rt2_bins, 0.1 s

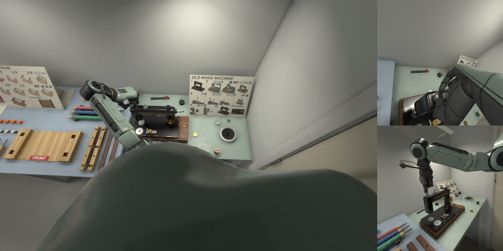R 691 94 264, 0 0 -100, 39 -92 0, 8, tips 20 36 129, 25 73 131, 8 54 76, -14 52 67. Base. Camera 89 -24 982, 43 -17 -88, -36 -93 0

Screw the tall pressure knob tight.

0 128 127 132 128 128 128 234 128 128 128 128 128 128 128 128 128 128 128 128 128 128 128
